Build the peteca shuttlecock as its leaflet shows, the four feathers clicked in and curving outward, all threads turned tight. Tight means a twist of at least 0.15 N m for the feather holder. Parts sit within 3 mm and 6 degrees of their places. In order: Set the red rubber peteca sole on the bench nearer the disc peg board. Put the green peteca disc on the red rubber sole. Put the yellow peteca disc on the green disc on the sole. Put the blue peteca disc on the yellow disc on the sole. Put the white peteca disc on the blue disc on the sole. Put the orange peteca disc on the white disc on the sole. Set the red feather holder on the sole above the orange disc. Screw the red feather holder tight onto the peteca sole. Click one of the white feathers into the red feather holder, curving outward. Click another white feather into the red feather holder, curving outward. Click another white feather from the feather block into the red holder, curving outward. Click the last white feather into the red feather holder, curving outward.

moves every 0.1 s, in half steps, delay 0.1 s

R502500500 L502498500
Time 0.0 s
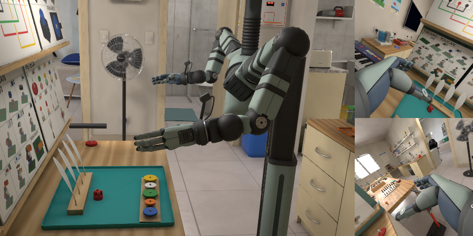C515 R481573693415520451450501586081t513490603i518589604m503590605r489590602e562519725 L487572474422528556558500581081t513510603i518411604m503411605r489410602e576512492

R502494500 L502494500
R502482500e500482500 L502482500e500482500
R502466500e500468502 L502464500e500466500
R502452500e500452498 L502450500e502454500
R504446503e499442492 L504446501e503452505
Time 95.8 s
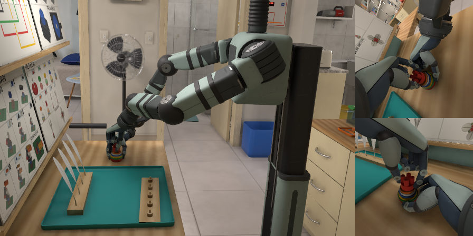C515 R445635595514570430402500480024t512514604i512565605m506538553r491537547e495547633 L446626592499600500586500450007t498474605i526447606m506462558r491465552e501565518

Lt499502500i501497499
Lt505505500i495494499
Lt511507500i489492500
Lt514507500i486494500
Lt511503499i490499500
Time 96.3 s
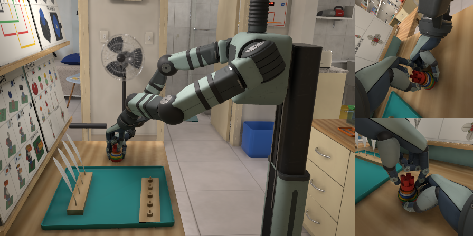C515 R445635595514570430402500480024t512514604i512565605m506538553r491537547e495547634 L446626592499600500586500450016t503480605i520440606m506462558r491465552e501565518

Lt506496499i495505499
Lt503489498i499511498
Lt502487498i501512498
Lt499489498i502512498
Lt498489498
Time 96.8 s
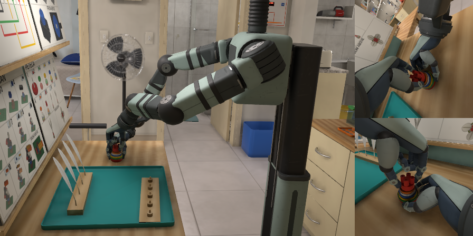C515 R445635595514570430402500480024t512514604i512565605m506538553r491537547e495547634 L446626592499600500586500450014t511479604i513442605m506462558r491465552e501565518

Lt497489498i503512497
Lt497488498i504512497
Lt497487498i505513497
Lt497486498i504513497
Lt498485498i502514497
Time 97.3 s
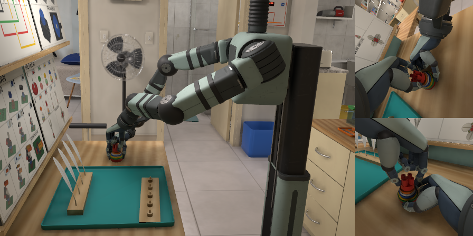C515 R445635595514570430402500480024t512514604i512565605m506538553r491537547e495547633 L446626592499600500586500450012t505477605i519444606m506462558r491465552e501565518

hold
Lt502486498i499513496
Lt497498500i503503499
Lt495501500i504500500
Lt497502500i503498500
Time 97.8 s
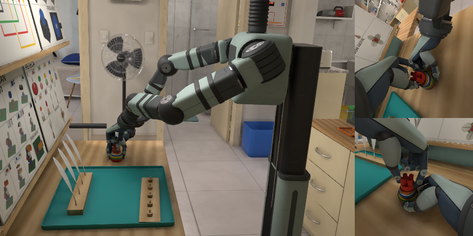C515 R445635595514570430402500480024t512514604i512565605m506538553r491537547e495547633 L446626592499600500586500450006t498474605i526448606m506462558r491465552e501565518

L503500499t502505500i498495500
Lt509507500i492493500
Lt514507500i487493500
Lt512504499i488497499
Lt508499499i493502499
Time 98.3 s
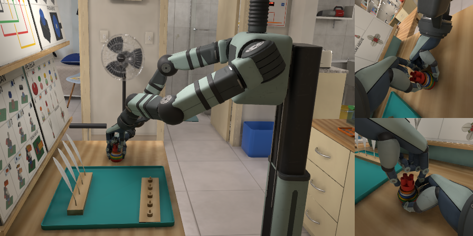C515 R445635595514570430402500480024t512514604i512565605m506538553r491537547e495547633 L446627592499600500586500450018t509481605i516439606m506462558r491465552e501565518

Lt504492499i498509499
Lt502488498i500512498
Lt499488498i501512498
hold
Lt498489498i503511498
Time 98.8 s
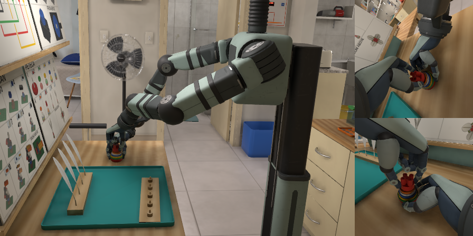C515 R445635595514570430402500480024t512514604i512565605m506538553r491537547e495547634 L446627592499600500586500450014t510479604i513443606m506462558r491465552e501565518

Lt497488498i504512497
Lt497487498i505512497
Lt497486498i504513497
Lt498485498i503513497
Lt499485498i501514497
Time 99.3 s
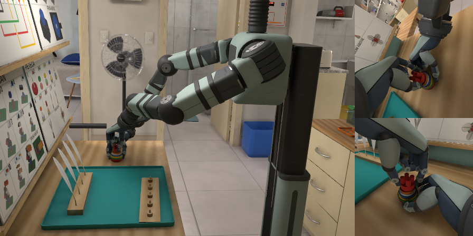C515 R445635595514570430402500480024t512514604i512565605m506538553r491537547e495547633 L446626592499600500586500450010t503476605i521445606m506462558r491465552e501565518

hold
Lt497497500i502503500
Lt496500500i504500499
Lt496501499i504499499
Lt500502499i501497499
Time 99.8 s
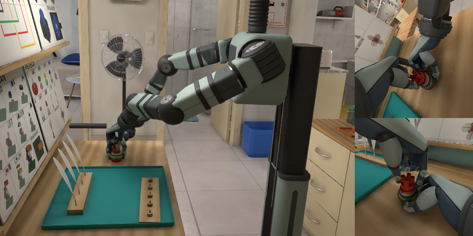C515 R445635595514570430402500480024t512514604i512565605m506538553r491537547e495547633 L446626592499600500586500450008t496475605i527447606m506462558r491465552e501565518

Lt506506500i494494500
Lt512508500i488493500
Lt514507500i487494500
Lt510501500i491499500
Lt505494499i496506499
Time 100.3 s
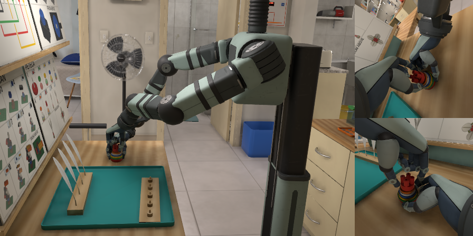C515 R445635595514570430402500480024t512514604i512565605m506538553r491537547e495547634 L446627592499600500586500450019t509482604i515439605m506462558r491465552e501565518

Lt502488498i499512498
Lt502488498i501512498
Lt499489498i502511498
Lt498489498
Lt497488498i503511497
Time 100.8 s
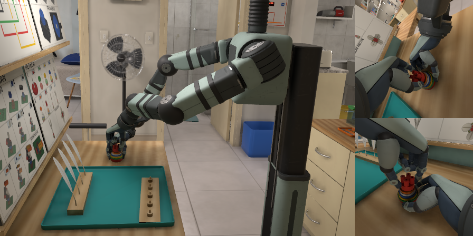C515 R445635595514570430402500480024t512514604i512565605m506538553r491537547e495547634 L446627592499600500586500450013t511479604i513443605m506462558r491465552e501565518

Lt497488498i504512497
Lt497487498i505513497
Lt498486498
Lt499485498i502513497
Lt500485498i500513497
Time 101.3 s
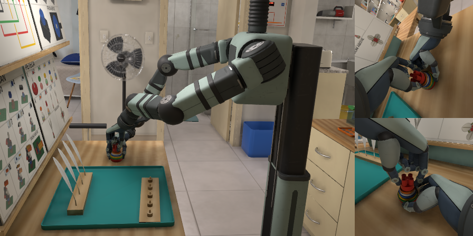C515 R445635595514570430402500480024t512514604i512565605m506538553r491537547e495547633 L446626592499600500586500450010t503476605i521445606m506462558r491465552e501565518

Li499513497
Lt496499500i503502500
Lt495501500i504499500
L501500496t498503500i502497500
Lt504505500i497494500
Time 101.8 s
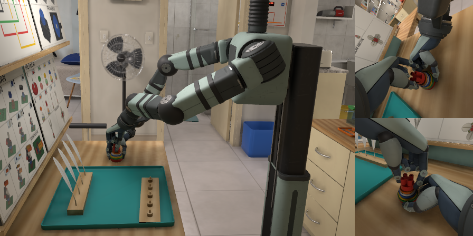C515 R445635595514570430402500480024t512514604i512565605m506538553r491537547e495547633 L446627592499600500586500450007t495474604i528448606m506462558r491465552e501565518

Lt510508500i490492500
Lt514507500i487493500
Lt512504500i489498500
Lt507497499i494504499
Lt503491498i498510498
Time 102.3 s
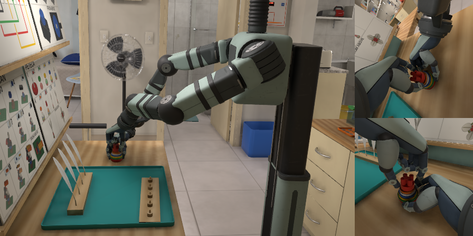C515 R445635595514570430402500480024t512514604i512565605m506538553r491537547e495547634 L446627592499600500586500450018t511482605i514439606m506462558r491465552e501565518

Lt501488498i500512498
Lt499489498i502512498
Lt498489498
Lt498489498i503512497
Lt497488498i504512497
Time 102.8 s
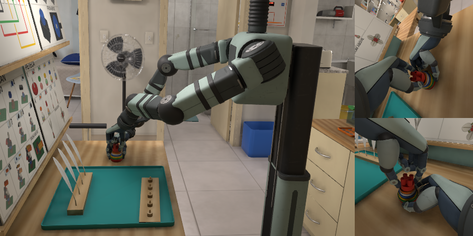C515 R445635595514570430402500480024t512514604i512565605m506538553r491537547e495547633 L446627592499600500586500450014t510479604i514443606m506462558r491465552e501565518

Lt497487498i504513497
Lt497486498i504513497
Lt498485498i502514496
Li501514496
Lt501486498
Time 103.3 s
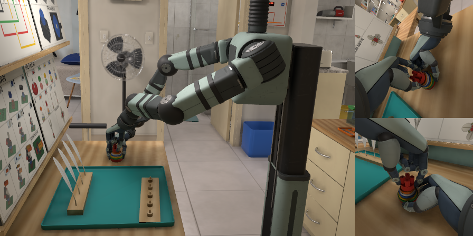C515 R445635595514570430402500480024t512514604i512565605m506538553r491537547e495547633 L446627592499600500586500450009t502475605i523445606m506462558r491465552e501565518

Lt497497500i503503500
Lt495500500i504500500
Lt496502500
Lt501504500i499497500
Lt508506500i493493500
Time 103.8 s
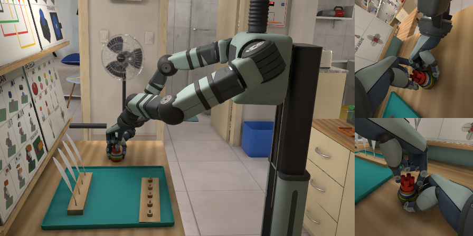C515 R445635595514570430402500480024t512514604i512565605m506538553r491537547e495547633 L446627592499600500586500450009t496476604i528446606m506462558r491465552e501565518

Lt513507500i487492500
Lt513506500i487495500
Lt509500499i492501499
Lt505493499i497508499
Lt502488498i500512498
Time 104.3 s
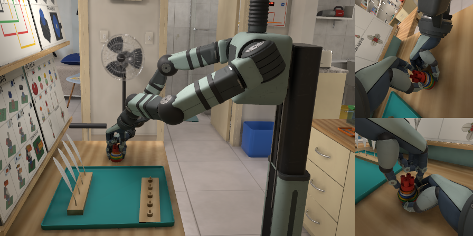C515 R445635595514570430402500480024t512514604i512565605m506538553r491537547e495547634 L446627592499600500586500450017t511481604i513440605m506462558r491465552e501565518

Lt499488498i501512498
Lt498489498
Li503512497
Lt498488498i504512497
Lt497487498i504512497
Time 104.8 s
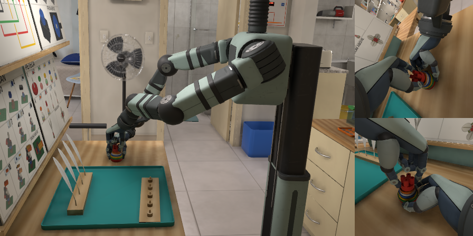C515 R445635595514570430402500480024t512514604i512565605m506538553r491537547e495547634 L446627592499600500586500450013t510479605i514443606m506462558r491465552e501565518

Lt497486498i504513497
Lt497486498i503514497
L503500499t499485498i502514497
Lt501486498i500514496
Lt497497499i502504499
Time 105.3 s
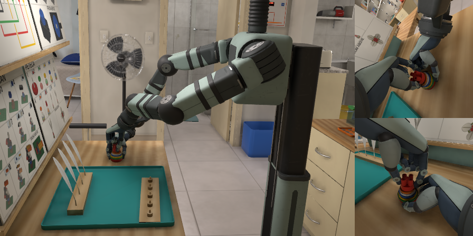C515 R445635595514570430402500480024t512514604i512565605m506538553r491537547e495547633 L446627592499600500586500450007t500474605i524447606m506462558r491465552e501565518

Lt496499500i502501500
Lt495501500i503499500
Lt499503500i501497500
Lt505506500i496494500
Lt511508500i489492500
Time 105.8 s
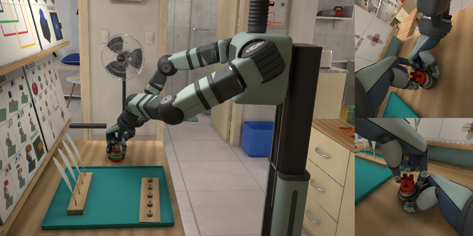C515 R445635595514570430402500480024t512514604i512565605m506538553r491537547e495547634 L446627592499600500586500450010t497476604i527445606m506462558r491465552e501565518

Lt514507500i486494500
Lt511503499i490499499
Lt506496499i495505499
Lt503489498i499511498
Lt502487498i501512498
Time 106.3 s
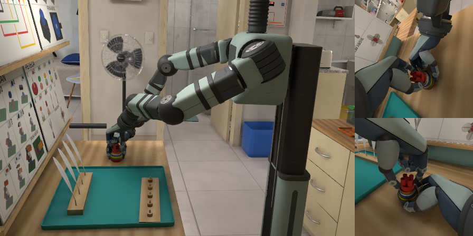C515 R445635595514570430402500480024t512514604i512565605m506538553r491537547e495547634 L446627592499600500586500450015t511479604i513442605m506462558r491465552e501565518

Lt499489498i502512498
Lt498489498
Lt497489498i503512497
Lt497488498i504512497
Lt497487498i505512497
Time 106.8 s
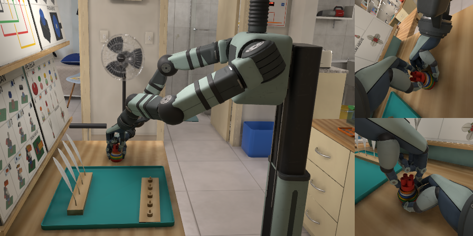C515 R445635595514570430402500480024t512514604i512565605m506538553r491537547e495547634 L446627592499600500586500450013t509479604i515443606m506462558r491465552e501565518

Lt497486498i504513497
Lt498485499i502514497
Li501514497
Lt502486498
Lt497498499i503502499
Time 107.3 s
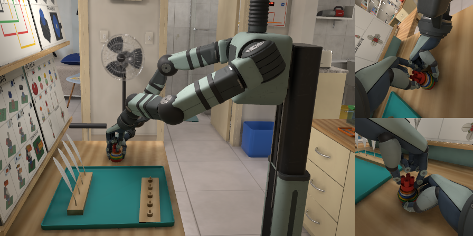C515 R445635595514570430402500480024t512514604i512565605m506538553r491537547e495547633 L446627592499600500586500450006t500474605i525447606m506462558r491465552e501565518

Lt495501499i503499499
Lt497503500i502498499
Lt502505500i498495500
Lt509507500i492493500
Lt514507500i487493500
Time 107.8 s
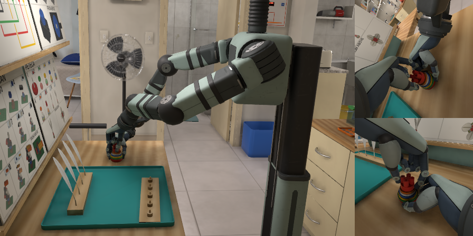C515 R445635595514570430402500480024t512514604i512565605m506538553r491537547e495547634 L446627592499600500586500450011t497477604i526444605m506462558r491465552e501565518

Lt513504500i488497500
Lt508499500i493502500
Lt503492499i497509499
Lt502488498i500512498
Lt499488498i501512498
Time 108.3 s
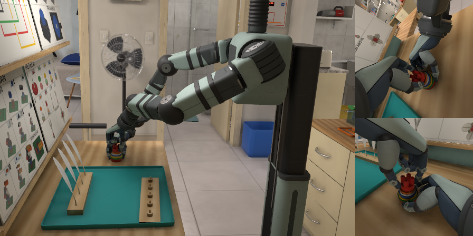C515 R445635595514570430402500480024t512514604i512565605m506538553r491537547e495547634 L446627592499600500586500450015t511479604i513442605m506462558r491465552e501565518

Li502511498
Lt498489497i503512497
Lt497488498i504512497
Lt497487498i505512497
Lt497486498i504513497
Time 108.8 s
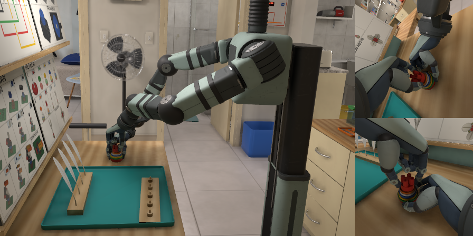C515 R445635595514570430402500480024t512514604i512565605m506538553r491537547e495547633 L446627592499600500586500450013t508479605i516443606m506462558r491465552e501565518

Lt498485498i503514497
Lt499485498
Li499514496
Lt497497500i502503500
Lt496500500i504501500
